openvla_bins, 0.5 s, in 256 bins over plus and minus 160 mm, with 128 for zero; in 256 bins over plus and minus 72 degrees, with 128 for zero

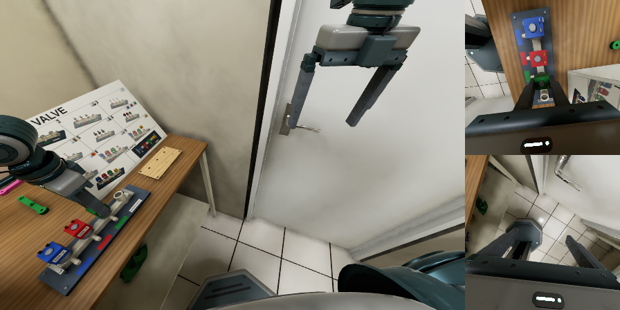R 204 -77 350, 0 69 72, 100 -4 4, 128. L -398 154 454, -1 69 72, -94 -24 23, 37. Base. Camera 513, 0 -70 -72

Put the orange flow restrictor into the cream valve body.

128 128 128 128 128 128 255 128 126 126 128 128 129 104 128 128 128
